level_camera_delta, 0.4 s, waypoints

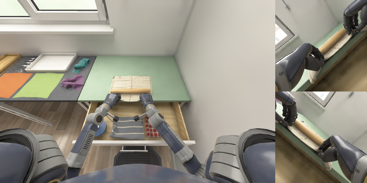R 32 603 356, -15 84 52, -22 -54 81, 0, tips 15 42 123, 21 54 126, 4 54 125, -13 49 122, -28 50 109. L -143 602 357, 19 84 51, -29 54 -79, 0, tips 16 -44 121, 21 -58 125, 4 -56 124, -13 -54 122, -28 -56 110. Base. Head 0 54. Camera 1427, 0 81 58, 100 0 0

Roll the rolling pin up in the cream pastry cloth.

R501486505498500500500t502513495i500490496m501496498r500499500l500500500 L500486505498500500500t501493497i500508497m500501499r500500500l500500500 B500500500
